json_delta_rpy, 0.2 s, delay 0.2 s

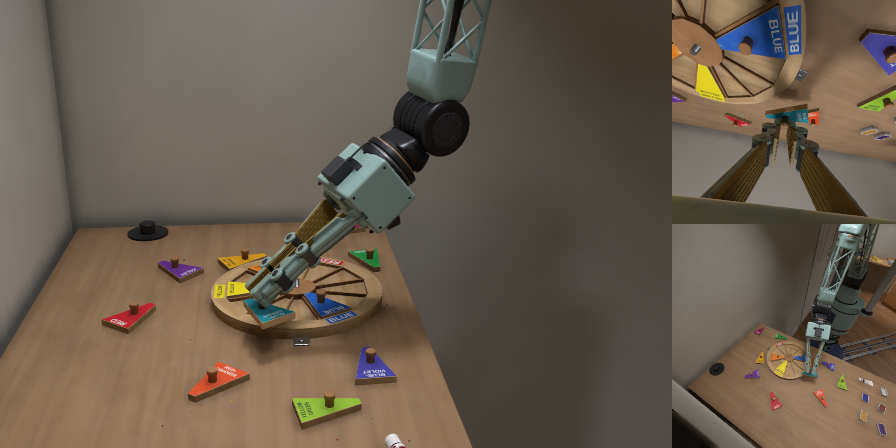R 651 535 93, 38 67 -64, -86 52 3, 13. Base. Camera -56 1311 577, 56 -75 -35, -80 -60 0

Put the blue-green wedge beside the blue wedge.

{"arm": {"position": {"x": 1.4, "y": -23.4, "z": -0.1}, "rotation": {"roll": 0.6, "pitch": 0.9, "yaw": -8.2}, "grip": 0.00}}
